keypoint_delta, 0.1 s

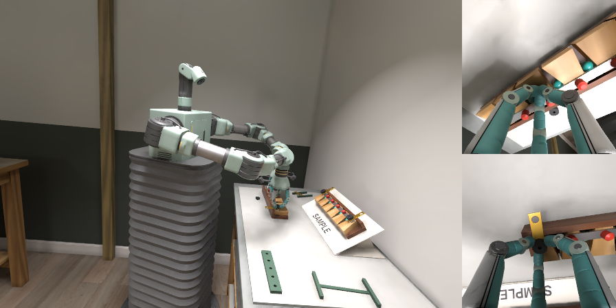R 266 477 1140, 0 100 0, 62 0 79, 20, tips 0 -16 146, 16 9 146, -17 9 147. L 292 486 1320, 1 100 -1, -10 -1 -100, 0, tips 0 6 146, 4 -3 146, -6 -2 146. Base. Camera 547, 2 21 98, 100 -9 0

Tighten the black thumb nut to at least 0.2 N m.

R502500500495499498504500503t500497500i502501500m498501500 L499509501494501458503501543t500473480i466520467m534519468 B500500500
